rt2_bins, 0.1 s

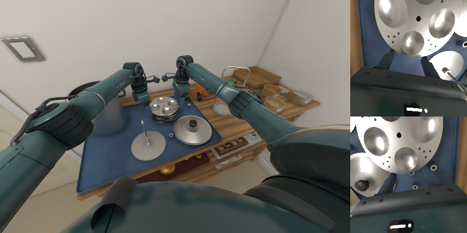R 584 -237 77, 0 14 -99, 100 -2 0, 70. L 586 -73 76, -1 -14 -99, -100 0 1, 70. Base. Camera 105 -30 479, 66 -26 -70, -37 -93 0

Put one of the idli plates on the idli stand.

0 127 129 135 128 128 128 94 126 130 135 128 128 128 93 128 128 128
